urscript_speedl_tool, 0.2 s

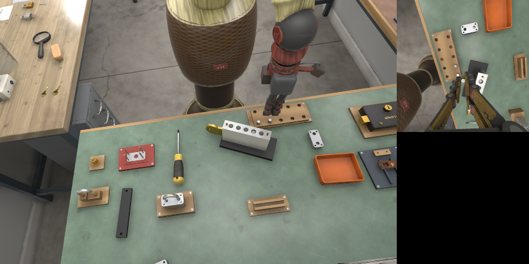R 164 610 414, 0 100 1, -7 1 -100, 9. Base. Camera 753, -8 87 49, 100 9 0

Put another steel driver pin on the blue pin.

speedl(in_tool([-0.118, 0.078, -0.004, -0.03, -0.02, 0.67]), a=5)
rq_move(255)
set_base([0.000, 0.000, 0.00])
